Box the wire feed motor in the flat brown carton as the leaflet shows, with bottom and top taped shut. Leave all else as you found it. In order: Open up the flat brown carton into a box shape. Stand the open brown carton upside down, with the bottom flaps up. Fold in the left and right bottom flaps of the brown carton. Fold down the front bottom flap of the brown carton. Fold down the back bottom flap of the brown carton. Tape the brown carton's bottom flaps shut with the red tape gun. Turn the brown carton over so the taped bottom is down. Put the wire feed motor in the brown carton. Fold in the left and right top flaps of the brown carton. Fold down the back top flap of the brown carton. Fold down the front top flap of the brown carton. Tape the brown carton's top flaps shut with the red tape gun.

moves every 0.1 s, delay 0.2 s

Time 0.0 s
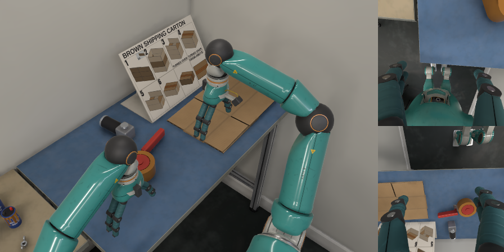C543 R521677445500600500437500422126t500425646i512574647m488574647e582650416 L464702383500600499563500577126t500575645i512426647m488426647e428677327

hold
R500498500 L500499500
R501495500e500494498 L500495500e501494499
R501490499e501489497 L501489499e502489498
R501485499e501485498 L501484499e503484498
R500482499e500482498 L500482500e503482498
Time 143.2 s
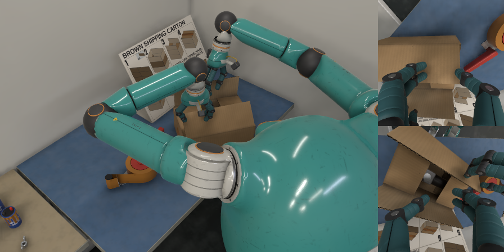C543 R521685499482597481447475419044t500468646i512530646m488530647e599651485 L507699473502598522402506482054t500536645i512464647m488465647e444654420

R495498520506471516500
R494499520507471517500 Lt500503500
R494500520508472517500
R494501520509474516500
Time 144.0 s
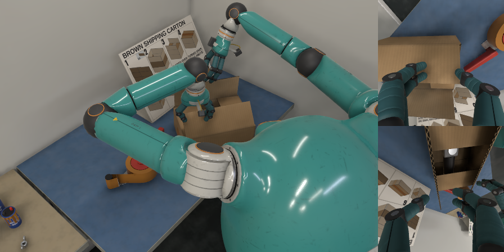C543 R516683515457586473530486406045t500468646i512530646m488530647e595651484 L507699473502598522402506482055t500537645i512464647m488465647e444654420

R499507502
hold
hold
R500500500
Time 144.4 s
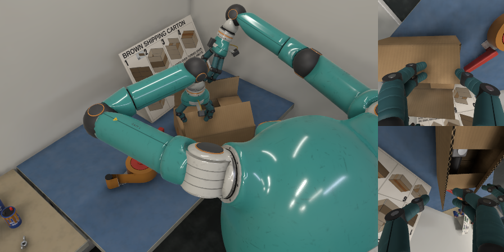C543 R515686517456586473535489407045t500468646i512530646m488530647e595651483 L507699473502598522402506482055t500537645i512464647m488465647e444654420

hold
R500503500
R501516497
R502528494500499500500
R503526490 L500502501500499499500
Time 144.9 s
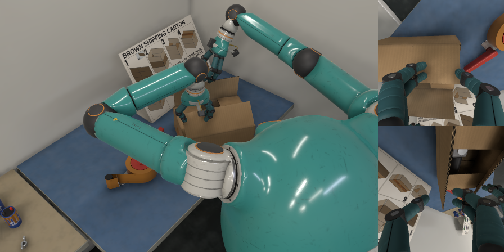C543 R515687517456586474535489407045t500468646i512530646m488530647e596653483 L507699473502598522402506482055t500536645i512464647m488465647e444654420

R504515485500499500500e517515503 L501503500
R505507482e519512504 L502504500500498500500
R506502481 L502504501
R506502481 L500506503499498500500
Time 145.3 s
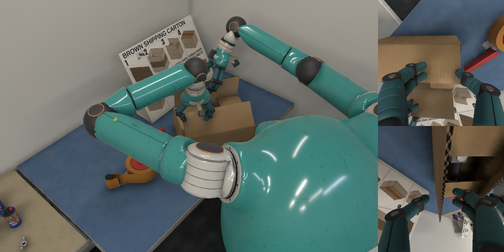C543 R517696512456586473536489407045t500468646i512530646m488530647e603661485 L508699473502597522402506480056t500537645i512464647m488465647e444654421

R505500482 L499507505500498500500
R505504481 L498510508500497501500
R505507480t500506499 L497513510499497502500t500500501
R505511480499499499500t500509499 L497516510499497502500t500499500
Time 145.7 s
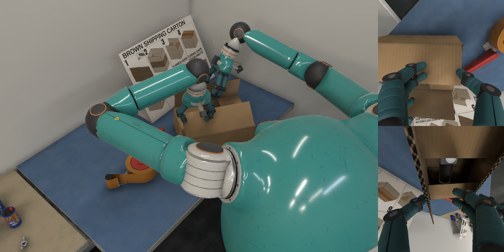C543 R519696504456586474535490407050t500463646i512530646m488530647e610666485 L508701474500598522403505477057t500539646i512464647m488465646e445655422

R504514481t500511499 L497516509500497502500
R504517483t500512499 L498514506500498500500
R503518485t500512499 L498511504t500499500
R503519488t500512498 L499508502501500498500
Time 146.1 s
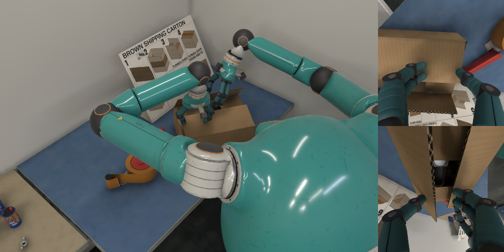C543 R521700497456586474536490407050t500463646i512530646m488530647e614671485 L507707478496598521404502473056t500538646i512464647m488464647e447658424

R502519490t500512498 L499506501
R502520492t500511498
R501519495
R501513498 L500502501t500499500
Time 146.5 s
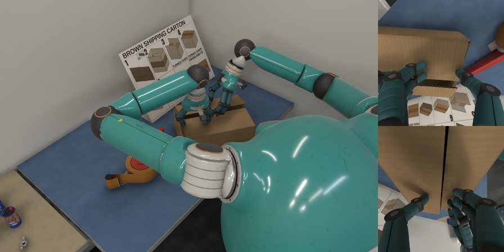C543 R522706493456586474536490407043t500470645i512530646m488530647e617676483 L507709478498598521404504473056t500537645i512464647m488464647e447659423

Rt500502500
Rt500500501
Rt500499501i500502501
R500507499t500498501 L500498500t500504500i500496500m500496500
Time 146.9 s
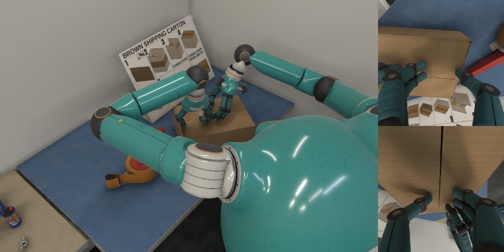C543 R523709492456586473536490407038t500474644i512529646m488530647e617677483 L507710478498598521404504473055t500537645i512464647m488464647e447660423

Rt500497501 L500492500t500505500i500495500m500495500
Rt500496501 L500485500500499500500
Rt500495502i500503502 L498481501498490498500
R500507499499501499500t500494502 L496481501497481496500
R499508499498506502500t500493502i500504502 L492485502496474496500
